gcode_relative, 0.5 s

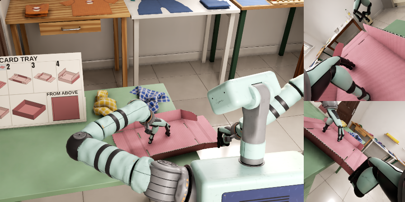R 443 -57 39, 1 18 -98, 98 18 4, 0, tips 18 37 68, 15 37 104, 5 36 62. L 550 163 14, 2 -2 -100, -42 91 -2, 77, tips 13 5 105, 18 -84 105, 4 -85 105. Base. Camera -542 397 972, 81 -15 -57, -16 -99 3

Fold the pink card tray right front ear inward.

T1 G91 G1 X32.8 Y2.6 Z-0.6
T1 M100 (index) 0.7 -0.9 -0.3
T2 G91 G1 X0.0 Y0.0 Z0.0 A0.0 B0.0 C0.0 S80.6
T2 M100 (thumb) 0.1 2.0 -0.5
